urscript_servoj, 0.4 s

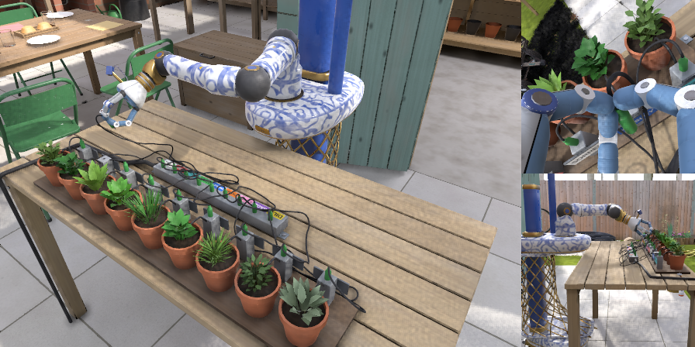R joints -27 90 -89 120 -28 -81 -117, 616 -250 200, 87 -18 -47, -50 -41 -76, 2, tips 0 -3 133, 11 7 132, -9 5 132. Torso joints 560. Base. Camera 1148 739 736, -64 -50 -58, -60 80 -1
servoj([-0.4714, 1.5634, -1.5581, 2.0863, -0.4878, -1.4177, -2.0382])
rq_move(252)
set_thumb([0.000, -0.003, 0.133])
set_index([0.011, 0.007, 0.132])
set_middle([-0.009, 0.005, 0.132])
set_torso([0.560])
set_base([0.000, 0.000, 0.0000])

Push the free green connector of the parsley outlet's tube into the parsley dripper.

servoj([-0.4412, 1.6310, -1.4847, 1.8459, -0.4078, -1.2082, -1.9864])
rq_move(255)
set_thumb([0.000, 0.003, 0.129])
set_index([0.005, 0.003, 0.128])
set_middle([-0.002, 0.001, 0.128])
